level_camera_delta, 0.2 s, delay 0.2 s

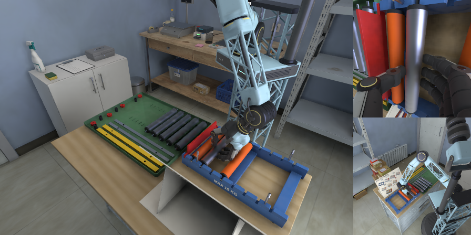R 187 651 646, -35 88 31, 67 47 -58, 29, tips 0 -24 175, 30 28 178, 0 28 178, -30 29 178. Base. Camera 715, 0 60 80, 100 0 0

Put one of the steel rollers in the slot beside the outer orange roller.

R500500500500500500501t500499500i500501500m500501500r500501500 B500500500
